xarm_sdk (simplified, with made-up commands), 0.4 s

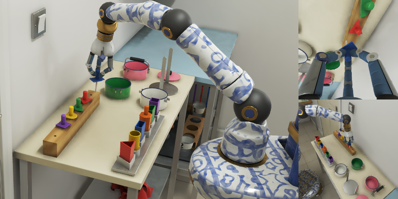R 504 -445 168, 11 -14 -98, 82 -54 17, 11, tips 0 -15 146, 11 7 145, -11 6 145. Base. Camera 612 1194 885, -17 -88 -44, -98 14 10
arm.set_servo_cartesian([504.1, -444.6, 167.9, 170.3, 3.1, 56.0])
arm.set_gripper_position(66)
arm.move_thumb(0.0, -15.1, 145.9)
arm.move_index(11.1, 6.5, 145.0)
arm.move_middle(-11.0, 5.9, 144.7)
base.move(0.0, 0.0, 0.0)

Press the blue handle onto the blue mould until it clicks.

arm.set_servo_cartesian([447.3, -340.3, 189.4, 171.0, 3.2, 71.0])
arm.set_gripper_position(0)
arm.move_thumb(0.0, -3.3, 139.8)
arm.move_index(-2.9, -2.5, 137.0)
arm.move_middle(3.0, -1.1, 136.7)
base.move(0.0, 0.2, 0.0)
